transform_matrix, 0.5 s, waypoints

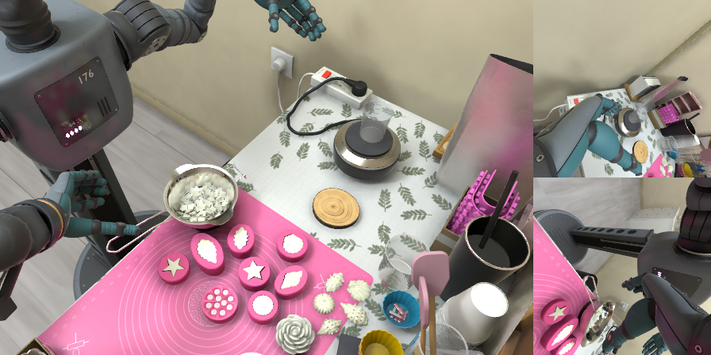R 273 -89 164, 24 72 -66, -97 10 -24, 96, tips 15 -12 123, 21 103 125, 4 106 125, -12 107 122, -27 102 103. L 281 392 255, 80 -46 -39, -33 -88 35, 96, tips 15 12 123, 21 -106 124, 4 -106 125, -13 -107 122, -28 -104 102. Camera 688 -220 729, -38 48 -79, 78 62 0
right matrix: 0.104 -0.966 0.236 0.273 -0.692 0.100 0.715 -0.089 -0.715 -0.237 -0.658 0.164; gripper: 0.096; thumb: 0.015 -0.012 0.123; index: 0.021 0.103 0.125; middle: 0.004 0.106 0.125; ring: -0.012 0.107 0.122; little: -0.027 0.102 0.103
left matrix: 0.505 -0.333 0.796 0.281 0.148 -0.875 -0.460 0.392 0.850 0.351 -0.393 0.255; gripper: 0.096; thumb: 0.015 0.012 0.123; index: 0.021 -0.106 0.124; middle: 0.004 -0.106 0.125; ring: -0.013 -0.107 0.122; little: -0.028 -0.104 0.102

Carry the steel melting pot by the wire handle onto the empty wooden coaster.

done
